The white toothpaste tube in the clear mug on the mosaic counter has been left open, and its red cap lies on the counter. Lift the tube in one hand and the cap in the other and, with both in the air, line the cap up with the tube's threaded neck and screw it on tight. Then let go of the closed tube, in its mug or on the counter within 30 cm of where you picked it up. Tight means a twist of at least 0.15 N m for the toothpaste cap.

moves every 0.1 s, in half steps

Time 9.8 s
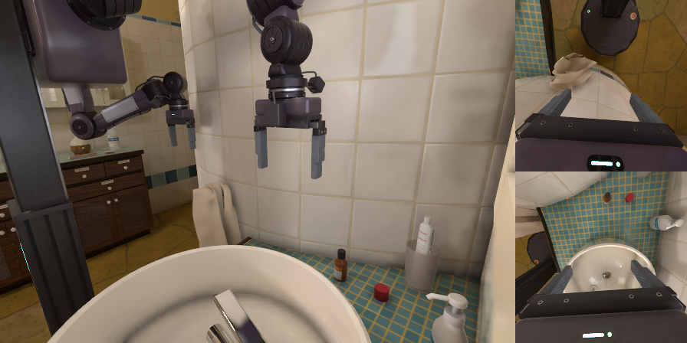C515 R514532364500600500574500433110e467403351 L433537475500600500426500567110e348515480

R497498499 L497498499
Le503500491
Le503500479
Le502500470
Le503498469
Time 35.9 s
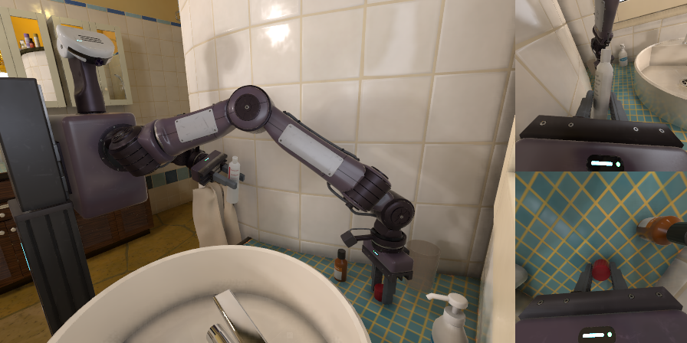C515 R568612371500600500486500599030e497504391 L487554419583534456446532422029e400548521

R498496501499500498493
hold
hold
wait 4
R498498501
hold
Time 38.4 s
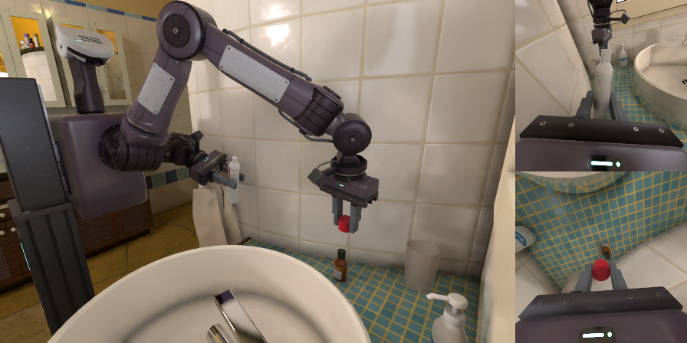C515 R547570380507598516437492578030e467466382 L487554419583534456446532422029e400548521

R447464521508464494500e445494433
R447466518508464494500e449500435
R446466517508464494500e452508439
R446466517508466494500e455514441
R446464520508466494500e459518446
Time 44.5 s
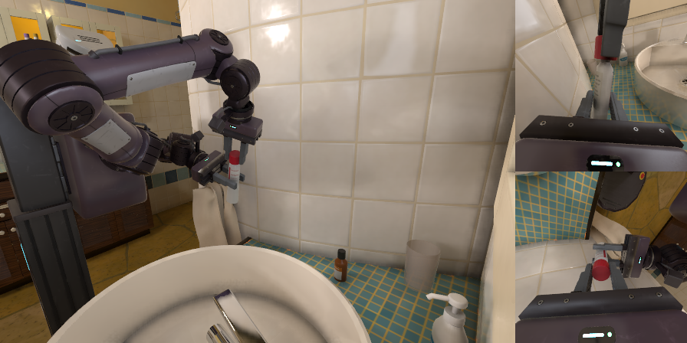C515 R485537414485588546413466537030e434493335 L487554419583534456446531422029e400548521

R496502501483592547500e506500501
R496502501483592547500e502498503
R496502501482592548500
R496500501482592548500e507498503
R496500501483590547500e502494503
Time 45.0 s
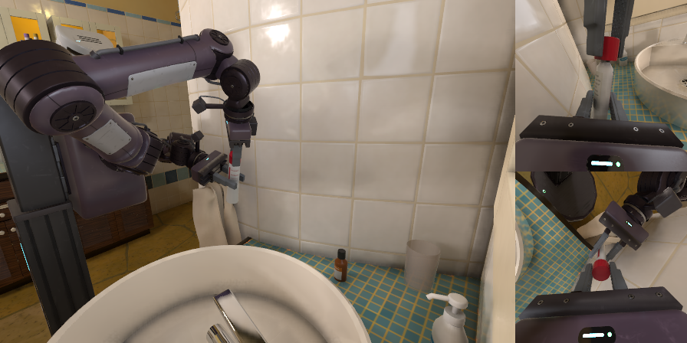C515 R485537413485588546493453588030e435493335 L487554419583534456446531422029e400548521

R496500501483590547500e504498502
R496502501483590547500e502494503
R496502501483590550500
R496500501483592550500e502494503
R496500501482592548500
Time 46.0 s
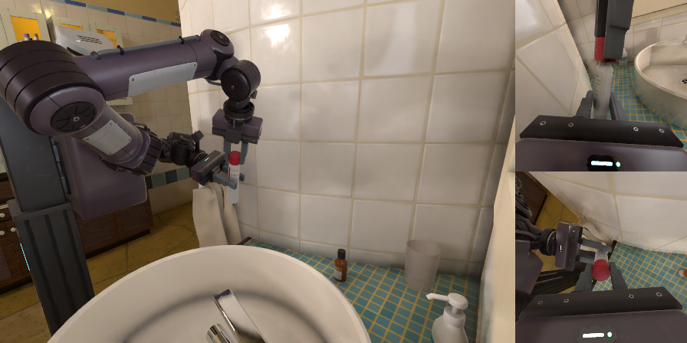C515 R485537414484587546593529477030e434493336 L487554419583534457446532422029e400548521

R496500501482590548500e507500500
R496500501485590549500e501494504
R497500502485590549500
R496498501483590547500e506502501
R497498499485586546500e498496501
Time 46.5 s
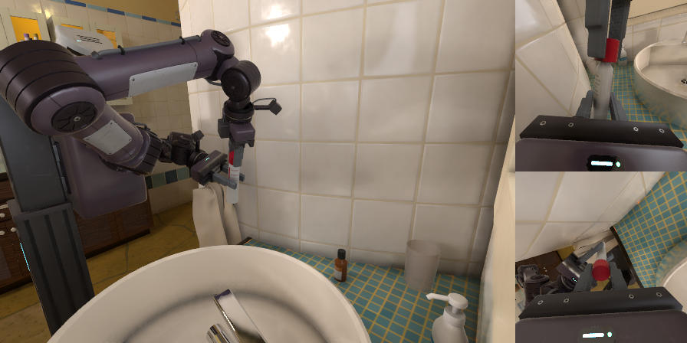C515 R484537414484587546534548419030e435493335 L487554419583534456446531422029e400548521

R496500501491554530500
R497500499497520509500
hold
hold
L497496499499498498521
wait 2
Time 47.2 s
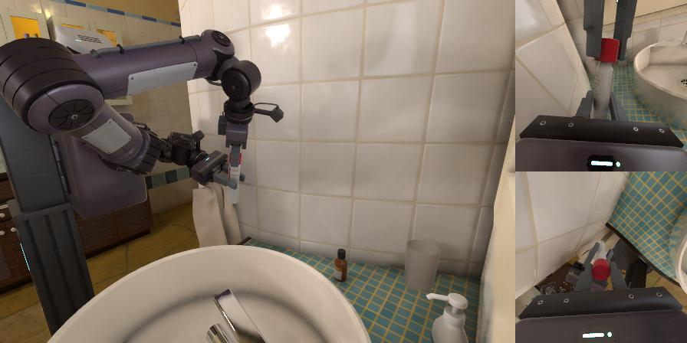C515 R484537413484587546498546411030e435493335 L487554419583534456446531422029e400548521

hold
hold
R497498502 L496500501502498499500
R500498500 L494500502502498499510
R515498490499498498500 L482494509
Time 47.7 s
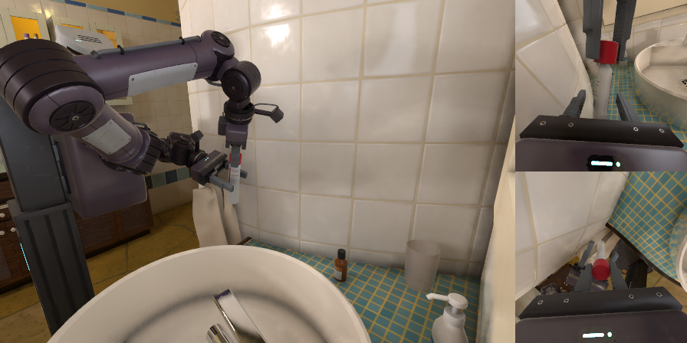C515 R485538414484587546498546411030e435493335 L486554419584534457447532422060e400548521

R535498481497494495500 L468486517
R559500470492490491500 L452480525
R579502459489488488500 L442478529
R591502453488486486500e532436555 L447480526
R596504450487484485500e539438565 L461484517
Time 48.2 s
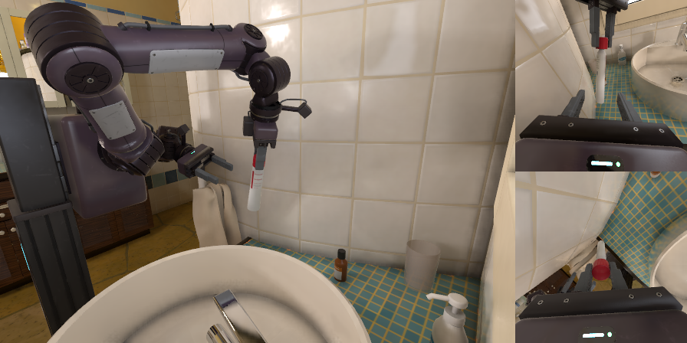C515 R503538404487592538510539408030e441480345 L475549425584533457447532421060e394549528

R599504450487484485500e547448567 L479490509
R603502453487484485500 L492496503
R604502457487484485500
R603502460488486486500
R605500463488486486500
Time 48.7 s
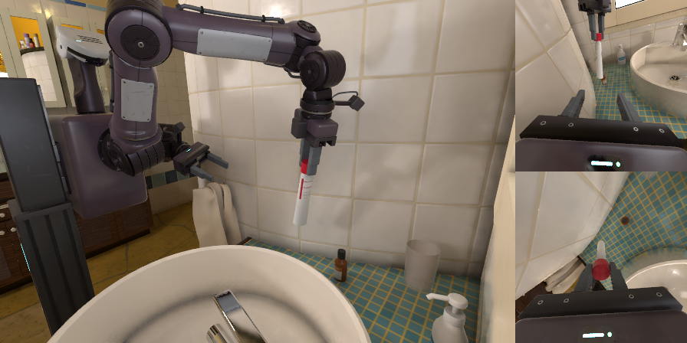C515 R531540391494597525528526407030e456469364 L472548427584534457447532421060e393549528

R606500468489484483500
R606502472489484483500
R608502474488486486500
R609500475488486486500
R608500478490486485500
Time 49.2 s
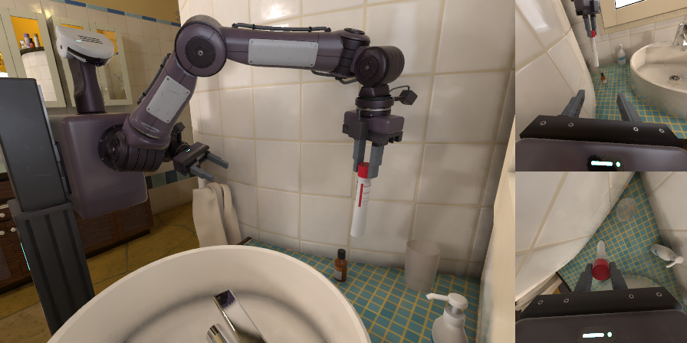C515 R562541383503599513543511411030e477474384 L472548427584534457447532421060e393549528

R605500478490486485500
R601500478491488487500
R581500484492490488500
R554500488493492490500
R524496493
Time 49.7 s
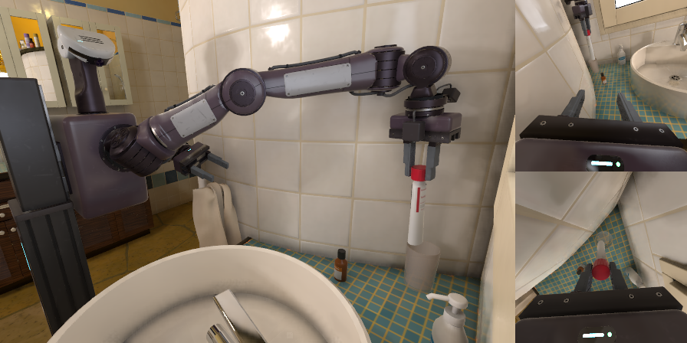C515 R586542378511599505554499416030e494495393 L472548427584534457447532421060e394549528

R503494498
hold
hold
hold
hold
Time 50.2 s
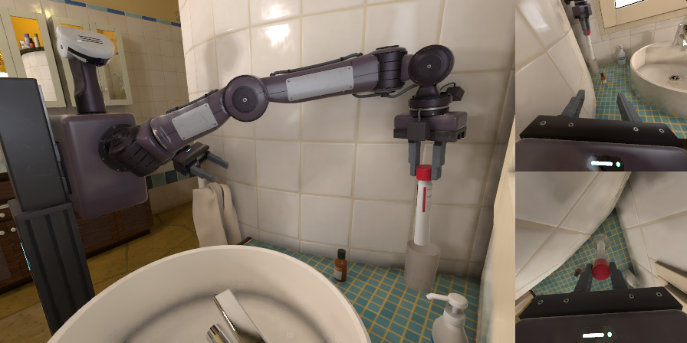C515 R588542377512599506554498416030e494497393 L472548427584534457447532421060e393549529

R493498500
R491498501
hold
hold
hold
R493514500
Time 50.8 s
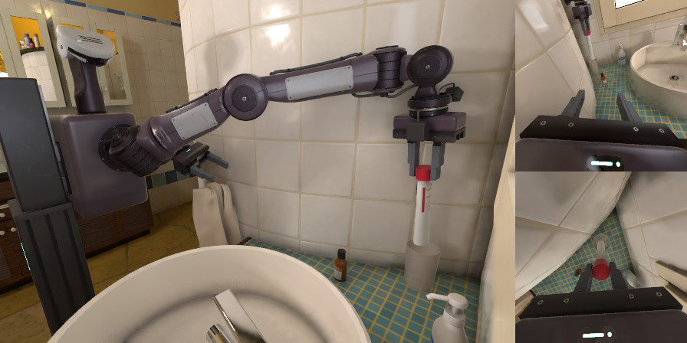C515 R587542377512599506554498416030e494496393 L472548427584534457447532421060e393549529

R496534501
R499554503
R502568503
R505572504
R505568504
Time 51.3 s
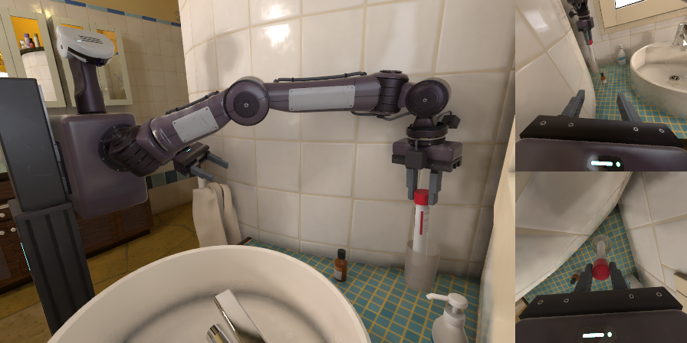C515 R589558378512599505554498416030e495499392 L472548427584534457447532421060e393549528

R501552504
R497536502
R498524501
R498518501
R496510501
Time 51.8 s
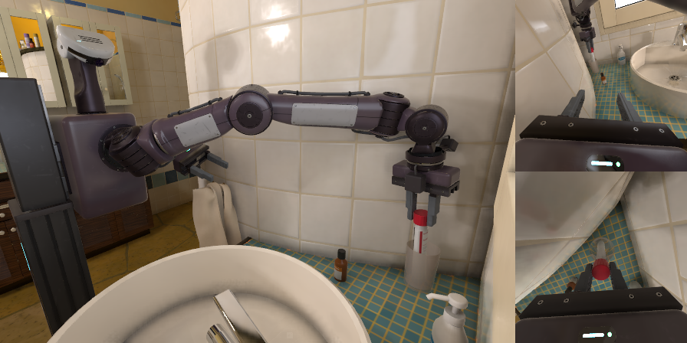C515 R590569379512599505553498416030e496503391 L472548427584534457447532421060e393549529

hold
hold
R496496501
R496496501
hold
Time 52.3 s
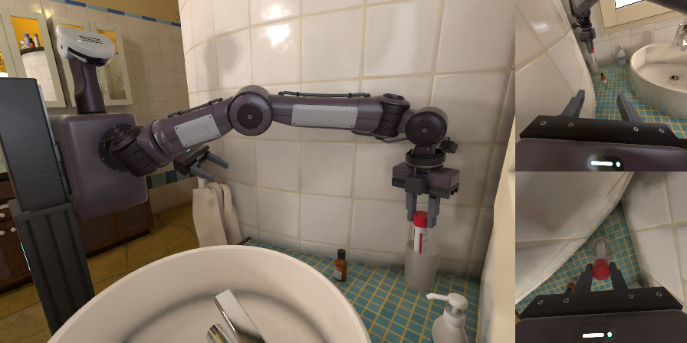C515 R590569379512599506554498416030e497504391 L472548427584534457447532421060e393549529

R494496499500500500520
hold
hold
hold
hold
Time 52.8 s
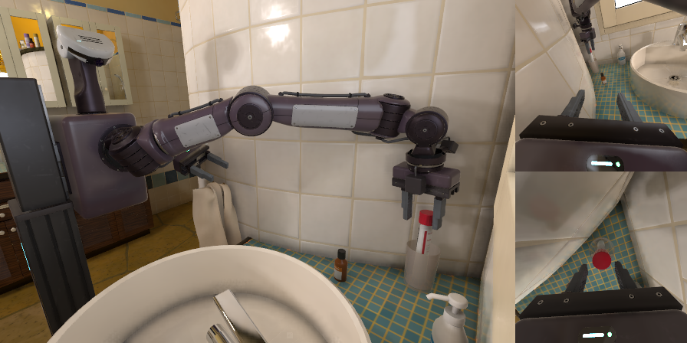C515 R590569379512599506554498416050e497504391 L472548427584534457447532421060e393549529

hold
R494496502
R493482500
R490464499
R482446498
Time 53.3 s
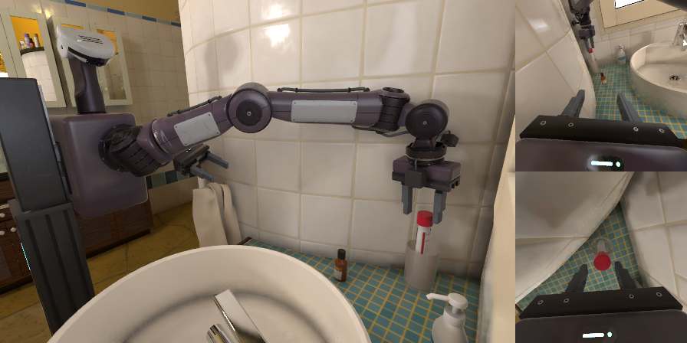C515 R590564378512599506554498416050e496502391 L472548427584534457447532421060e393549528

R471436500
R455442504
R441456506
R443470505
R457482505
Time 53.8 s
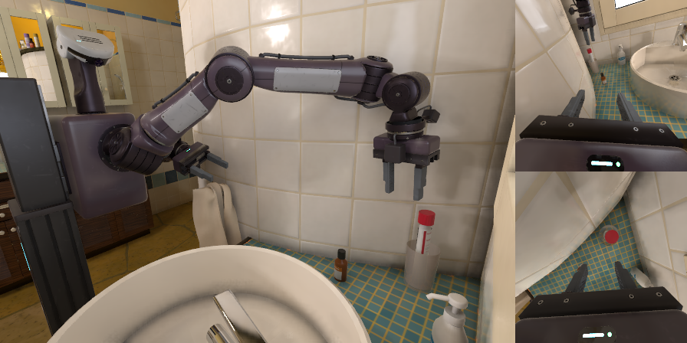C515 R578552380513599506554498416050e487485387 L472548427584533457447532421060e393549529

R477492501
R491498501
hold
hold
hold
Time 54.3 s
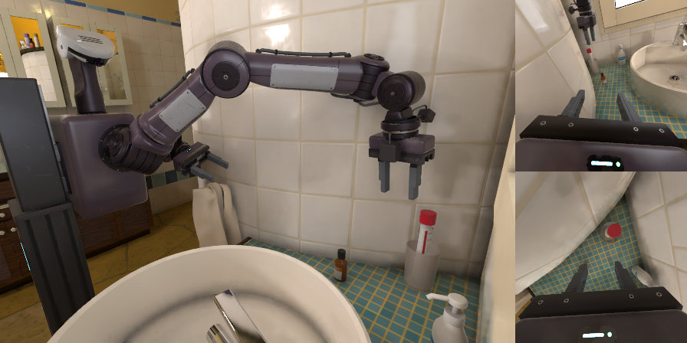C515 R576552380512599506554498416050e485483386 L472548427584534457447532421060e393549528

hold
R497496499
R498494501
hold
hold
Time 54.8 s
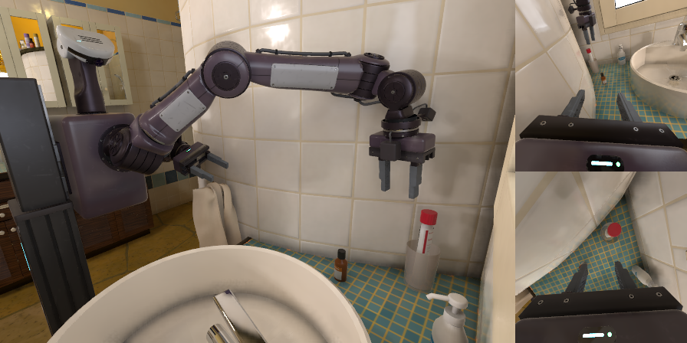C515 R577552380512599506554498416050e485483386 L472548427584534457447532421060e393549528

hold
hold
hold
hold
hold
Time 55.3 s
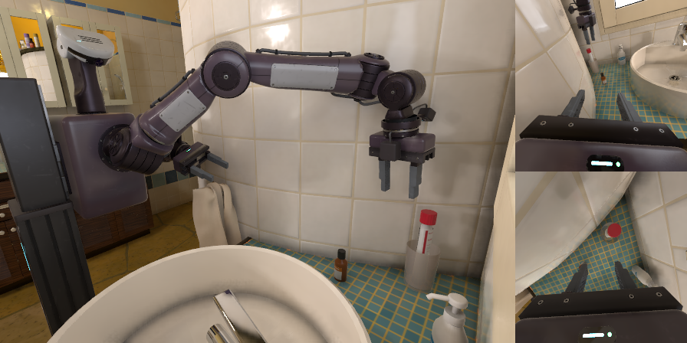C515 R577552380512599506554498416050e485483386 L472548427584534457447532421060e393549528

hold
hold
hold
hold
hold
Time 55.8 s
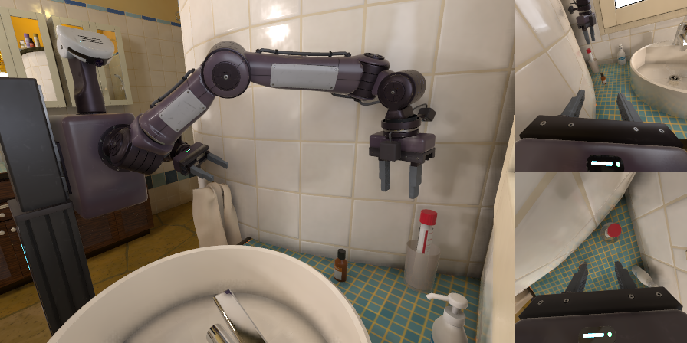C515 R577552380512599506554498416050e485483386 L472548427584534457447532421060e393549528

done
